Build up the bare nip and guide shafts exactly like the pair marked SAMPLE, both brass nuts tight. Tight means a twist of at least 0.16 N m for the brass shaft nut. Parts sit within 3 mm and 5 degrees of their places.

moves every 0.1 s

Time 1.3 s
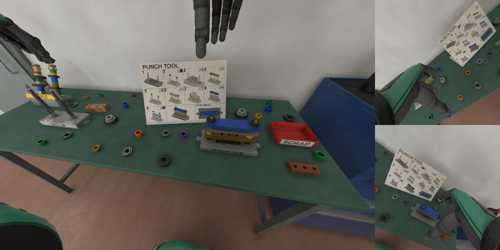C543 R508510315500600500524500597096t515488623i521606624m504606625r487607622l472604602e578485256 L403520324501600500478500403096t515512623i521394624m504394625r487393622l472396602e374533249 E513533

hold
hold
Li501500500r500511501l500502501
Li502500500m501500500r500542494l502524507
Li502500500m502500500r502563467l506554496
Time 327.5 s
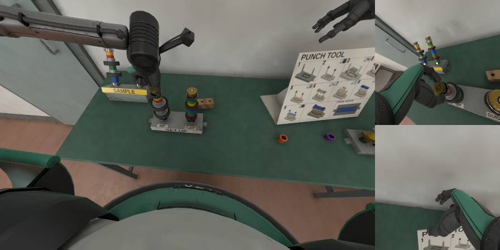C559 R617551372453587516531500595070t515504624i524589625m506589625r490540566l479540559e617516258 L471575332501600500553499415037t515479625i523427625m506427625r491460566l479461560e401512293 E508555

L500500499499444501500e549477524
L500499499499444502500e550466515
L499499500499445502500e546469509
L500498500499451501500e535479505
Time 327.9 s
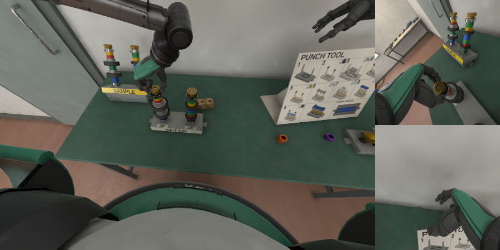C559 R617551372453587516531500595070t515504624i524589625m506589625r490540566l479540559e617516258 L471576332500600500599500488037t515479625i523427625m506427625r491460566l479461560e420501301 E508555

L500499500499458500500e529479500
L500500499499464500500e536466492
L499499500500477500500e530469490
hold
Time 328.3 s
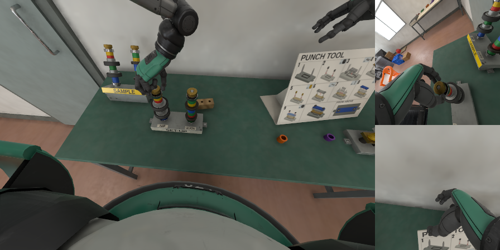C559 R617551372453587516531500595070t515504624i524589625m506589625r490540566l479540559e617516258 L471576332500600500596500530037t515479625i523427625m506427625r491460566l479461560e433490298 E508555

hold
hold
L499500500499503500500t500496500i500502500m500503500
L500500500500507500500t500494500i500504500m500505500
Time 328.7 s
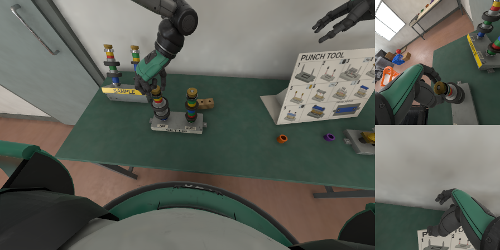C559 R617551372453587516531500595070t515504624i524589625m506589625r490540566l479540559e617516258 L471576332500600500596500528035t515478625i523428625m506429625r491460566l479461560e434490298 E508555

L500500500500511500500t500499500m500505500
L500500499500517500500i500504500m500505500
L499500499500532500500i500504500m500500499e493491492
L499500500500547499500t499497499i500499500m500501499
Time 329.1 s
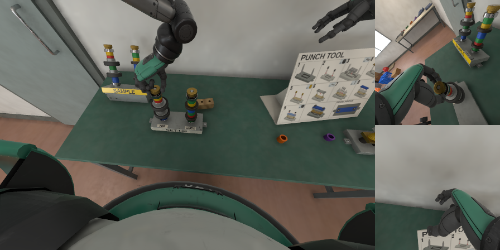C559 R617551372453587516531500595070t515504624i524589625m506589625r490540566l479540559e617516258 L471576332500600500600500492032t516479625i523431625m506432625r491460566l479461560e432487296 E508555

L500499500500554500500t500488497i500503499m500505498r500500499l500500499e467502491
L501499499500555500500t501479495i499508498m500509498r500500497l501500497e453517494
L500500500500554499500t501474493i499512497m499512496e445524491
L500500500501555499500t501476493m499513495r500500497l501499497e442529485
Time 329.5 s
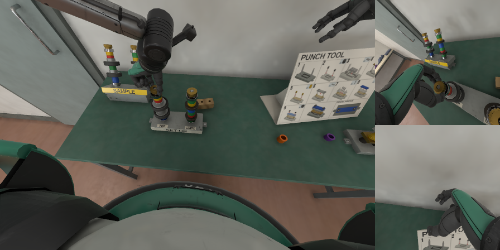C559 R617551372453587516531500595070t515504624i524589625m506589625r490540566l479540559e617516258 L471576332500600499572499430028t516475624i524431625m506432625r491460563l479461557e414492293 E508555

L501500500501555499500r499500497l501500497e441534478
L502499500500555499500e441540471
L502499499500555500500t501477493i498512497r500500497l500500498e448543467
L501499499501555500500
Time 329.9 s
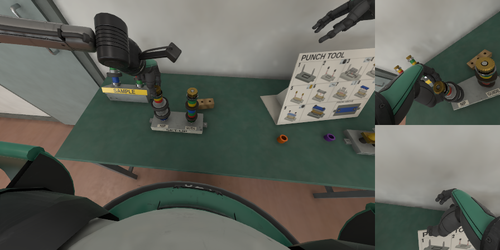C559 R617551372453587516531500595070t515504624i524589625m506589625r490540566l479540559e617516258 L471576332499600499490499401028t515475624i524431625m505432625r490460560l479461554e391508282 E508555

L501500499501552499500r500499497l500500498
L502499499500548499500
L502499498500546499500l500499498
L501499499500545499500
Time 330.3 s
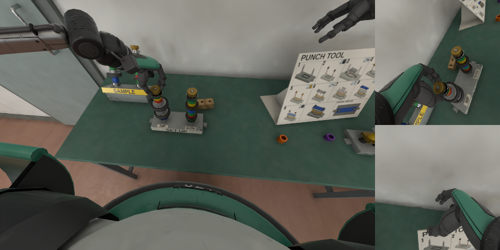C559 R617551372453587516531500595070t515504624i524589625m506589625r490540566l479540559e617516258 L471576332500600500429500430028t514475624i523432625m505432625r490459557l479460552e382517272 E508555

L501499499499545500500t504477493r500499499
L501499499499546500500e505510513
L501499498500547500500m501513495r500499499l500499499
L501499498500541499500
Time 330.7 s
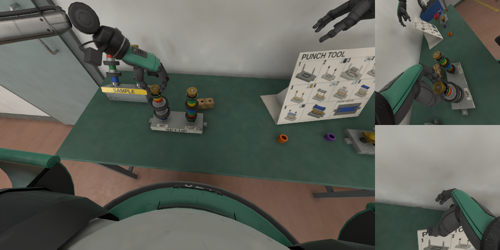C559 R617551372453587516531500595070t515504624i524589625m506589625r490540566l479540559e617516258 L471575332500600500402500480028t515475624i523432625m505432625r490458557l478459551e383520275 E508555

L501499498500531499500
L501499497500525500500r499499499
L501499497500523500500
L501499498500523500500
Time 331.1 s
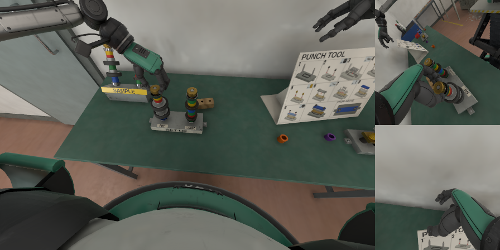C559 R617551372453587516531500595070t515504624i524589625m506589625r490540566l479540559e617516258 L471575332501600500403501523028t515476624i523433625m506433625r490457556l478459551e388521282 E508555

L500499498500523501500
L500499498500523501500
L500499498499523501500
L500499498499523501500
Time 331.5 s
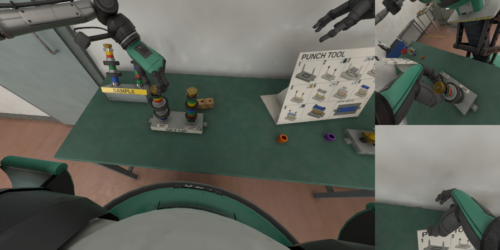C559 R617551372453587516531500595070t515504624i524589625m506589625r490540566l479540559e617516258 L471575332501600500415501553028t516476624i523433625m506433625r490457556l478459551e393521288 E508555

L500498498500523501500
L500499498500523500500e515498513
L500499498500523500500
L500498498500523501500
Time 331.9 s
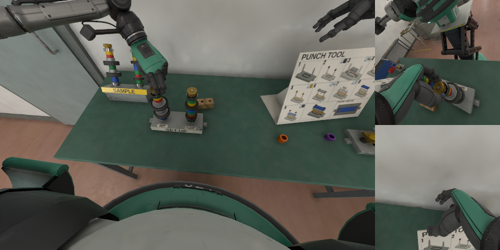C559 R617551372453587516531500595070t515504624i524589625m506589625r490540566l479540559e617516258 L471576332502600500434501575028t516476624i523433625m506433625r490457556l478459551e400521294 E508555

L499498498500523501500
L499498499500523501500e517495511
L499499499500523501500
L499498499500522501500t501481495i499507498m499510496e517494510
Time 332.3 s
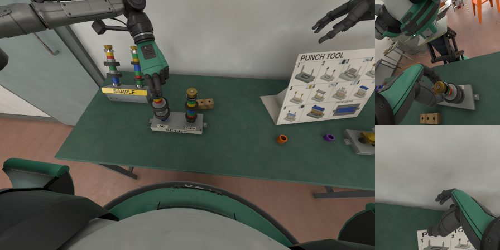C559 R617551372453587516531500595070t515504624i524589625m506589625r490540566l479540559e617516258 L471576332501600499465501594028t516476624i523433625m506433625r490457556l478459551e406521299 E508555

L499499499500522501500t500483496i499506498m499509497
L499499499500522501500t501480495i499508498m500510496
L499498499500523501500t501478494i499509498m500511496e515495507
L499498499500523500500t500483496i500507499m500509497
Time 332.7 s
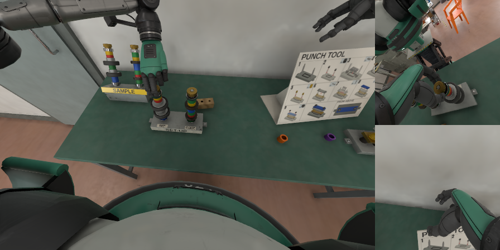C559 R617551372453587516531500595070t515504624i524589625m506589625r490540566l479540559e617516258 L471576332500600499498501600028t516476624i523432625m506433625r490457556l478459551e413519302 E508555

L499498499501522500500
L499499499500522500500i499507498
L499499499500522501500e512493504
L499499500500522501500e513486503
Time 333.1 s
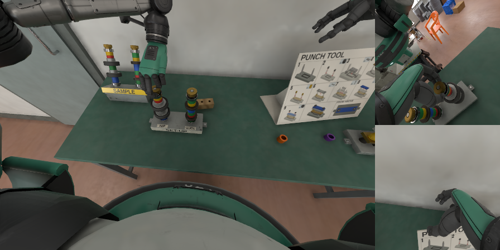C559 R617551372453587516531500595070t515504624i524589625m506589625r490540566l479540559e617516258 L471576332500600500529500596029t515476625i523432625m506433625r490457556l478459551e418518304 E508555

L500499500500522500500
Re500501500 L500499499500522500500e510488501
L499499500500522500500e510484500
L499499500500515500500
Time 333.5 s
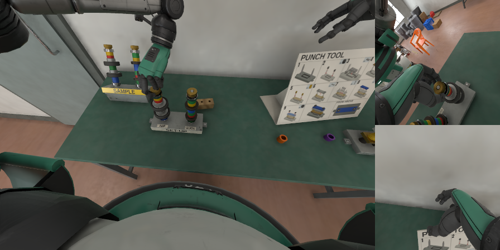C559 R617551372453587516531500595070t515504624i524589625m506589625r490540566l479540559e617516258 L471576332500600499555500583029t515476625i523432625m506433625r490457556l478459551e422513305 E508555

L500498500500506500500
hold
L499499500
Lt501485497i500506499m500508497
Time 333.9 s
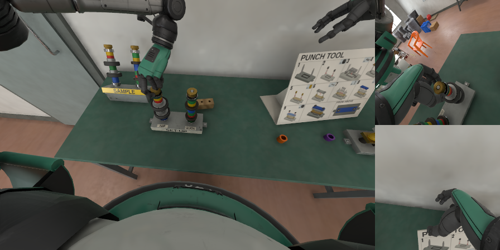C559 R617551372453587516531500595070t515504624i524589625m506589625r490540566l479540559e617516258 L471576332501600499559500580029t515476625i523432625m506433625r490457556l478459551e423512305 E508555

L500499499500493500500t500494499i500502500m500503499
L500498499501485501500t500501500i500499500m500499500
L499499500501470500500t500501500
L499499500500457500500t501502500i499498500m500498500e483504494
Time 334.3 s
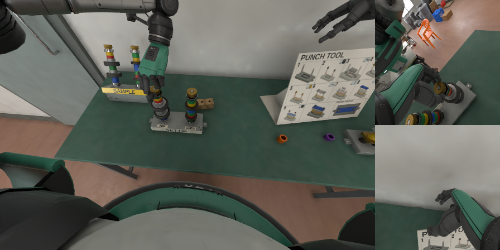C559 R617551372453587516531500595070t515504624i524589625m506589625r490540566l479540559e617516258 L471576332500600500532500595032t515478625i523431625m506431625r490457556l478459551e420513304 E508555

Re501504501 L500500499500449500500t501502500i500498500m500498500
L500499499500448500500t501503500i500497500m500497500
L500500499500447499500i500498500e466502482
L500499500500447499500t500501500i500499500m500498500r500501504l500501504
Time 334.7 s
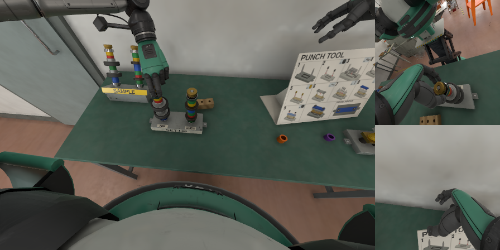C559 R617551372453587516531500595070t515504624i524589625m506589625r490540566l479540559e617517258 L471576332499600500458500591038t516481625i523428625m506428625r490457556l478459551e409514299 E508555

L500500499500447499500t499499500l500501503e463499474
L500500499500448499500r500502506l501502505
L500500499500447500500r500501503l500500503
L500500499501447500500l500500503e466502465
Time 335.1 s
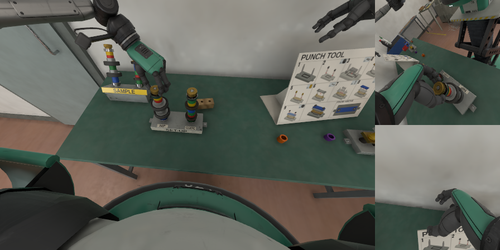C559 R617551372453587516531500595070t515504624i524589625m506589625r490540566l479540559e617517258 L471576332499600499411500545037t515480625i523428625m506427625r490459562l478460556e394515288 E508555

L500499499501447500500r500500502l500500503
L501499499501448499500l501500502e476499467
L501500498501451499500r500500502
L501500499500455500500r500500502l501500501
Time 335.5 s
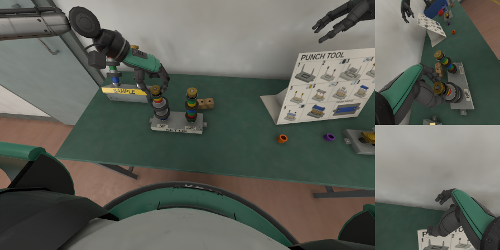C559 R617551372453587516531500595070t515504624i524589625m506589625r490540566l479540559e617517258 L471576332500600500406500465037t515480625i523428625m506427625r490459564l478460558e384514275 E508555

L501499500500463499500r500500502
L501499500501480499500l500501501
L500499500500493500500r500500501
hold
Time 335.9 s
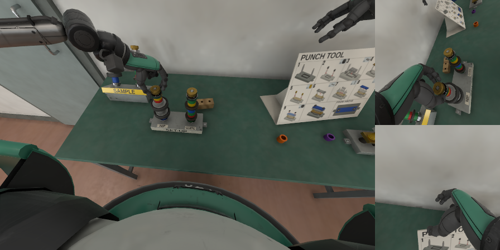C559 R617551372453587516531500595070t515504624i524589625m506589625r490540566l479540559e617517258 L471575332500600500419500442037t515480625i523428625m506427625r490460566l478461560e382514271 E508555

hold
L500500500500503500500t500494500i500505500m501505500e499507501
L500500500500507500500t500493500
L499501500500511500500t500494500i500505500m500505500
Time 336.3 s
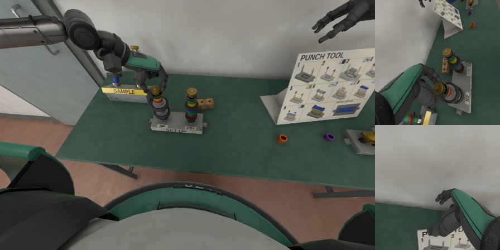C559 R617551372453587516531500595070t515504624i524589625m506589625r490540566l479540559e617517258 L471576332500600500415500447031t515477625i523432626m507430626r490460566l478461560e382516272 E508555

L500500500500515500500t500500499i500505500m500500499
L500500500500519500500t500493498i500503499m500503498
L500500500500522500500t500484496i500506498m500508497r500500498l501500498
L499500501500523500500t501475493i499510497m499511497r500500497
